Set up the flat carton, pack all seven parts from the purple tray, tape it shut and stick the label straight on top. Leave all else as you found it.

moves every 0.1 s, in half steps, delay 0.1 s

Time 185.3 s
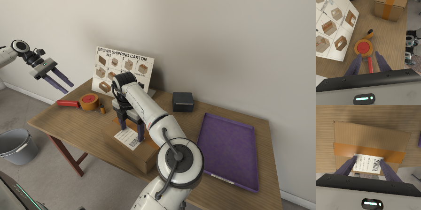C542 R471636348500600500581500441092e510572283 L376627416556582496494500400054e316584348

hold
R502510499500500500460
R502510499500500500460
R502510499500500500460
hold
R502510499500500500460
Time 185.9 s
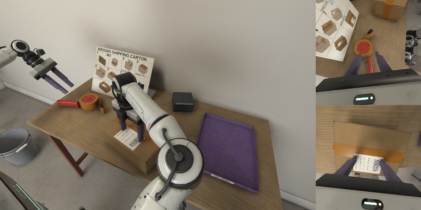C542 R472636348500600500581500441070e510572283 L376627416557582496494500400054e316584348

R495510502500500500460
R495510502500500500460
R498510501500500500470
R502510499
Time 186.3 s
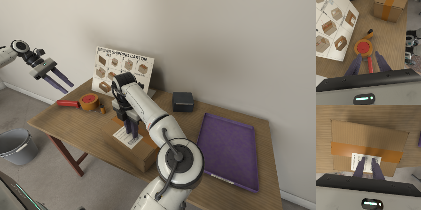C542 R471636348500600500581500441005e510572284 L376627416557582496494500400054e316584348

hold
hold
R502510499500500500500
hold
hold
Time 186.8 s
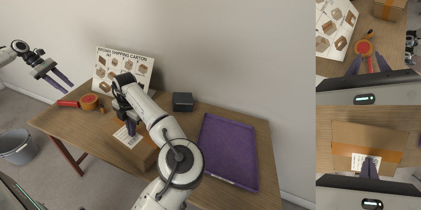C542 R471636348500600500581500441003e510572283 L376627416557582496494500400054e316584348

R508460492500500500540
R518414481500500500540
R535396461500500500540e520446456
R552412438500500500540
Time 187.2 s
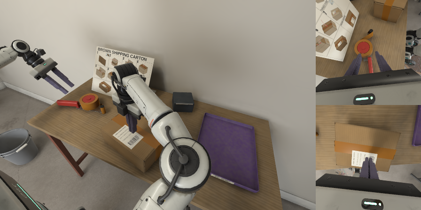C542 R475621343500600500581500441023e512564278 L376627416557582496494500400054e316584348

R562420427500500500537
R561428430
R537456455
R513486485
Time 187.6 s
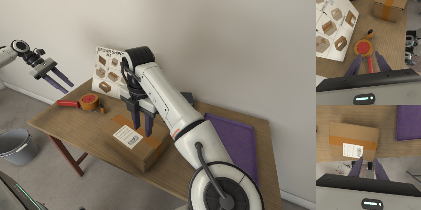C542 R487607330499600501581501441057e521559265 L376627416557582496494500400054e316584348

hold
hold
hold
hold
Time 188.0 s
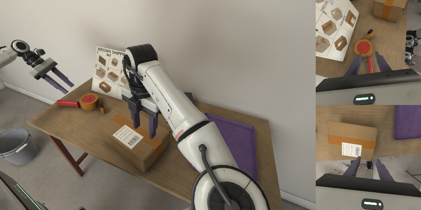C542 R487607330500600500581500441060e521559265 L376627416556582496494500400054e316584348

hold
hold
hold
hold
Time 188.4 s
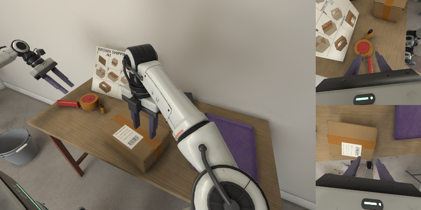C542 R487607330500600500581500441060e521559265 L376627416556582496494500400054e316584348

hold
hold
hold
hold
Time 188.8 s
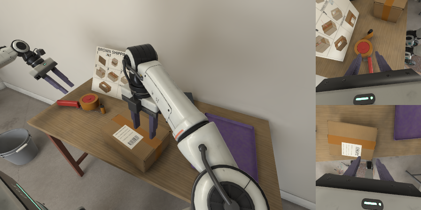C542 R487607330500600500581500441060e521559265 L376627416556582496494500400054e316584348

done
